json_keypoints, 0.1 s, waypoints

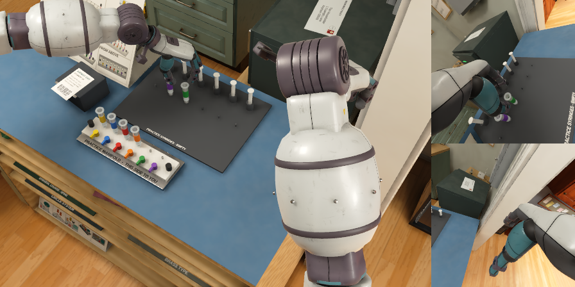R 792 -155 492, 0 0 -100, 100 0 0, 119, tips 21 -14 152, 30 130 154, 6 130 155. L 834 392 121, -1 0 -100, -92 39 1, 33, tips 21 -31 153, 33 -85 155, 9 -85 155. Base. Camera 285 -440 1189, 36 44 -82, 76 -65 -2
{"right": {"points": [792.0, -154.6, 611.8, 722.8, -154.9, 491.6, 861.8, -155.0, 492.0], "thumb": [21.3, -13.6, 151.9], "index": [30.0, 129.6, 153.6], "middle": [5.7, 130.3, 154.5]}, "left": {"points": [835.6, 392.0, 241.1, 809.8, 401.9, 121.3, 859.1, 381.2, 120.9], "thumb": [21.0, -30.9, 153.0], "index": [33.3, -84.6, 154.9], "middle": [9.3, -84.8, 154.7]}, "base": [0.0, 0.0, 0.000]}

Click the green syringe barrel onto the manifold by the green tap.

{"right": {"points": [791.9, -154.9, 612.0, 722.4, -154.9, 491.9, 861.4, -154.9, 492.0], "thumb": [21.2, -13.5, 151.9], "index": [30.0, 129.5, 153.6], "middle": [5.7, 130.2, 154.5]}, "left": {"points": [835.1, 391.8, 235.1, 810.4, 401.6, 115.2, 858.7, 381.4, 115.0], "thumb": [21.1, -31.0, 153.8], "index": [33.2, -83.7, 154.7], "middle": [9.3, -84.2, 154.7]}, "base": [0.2, 0.1, 0.000]}
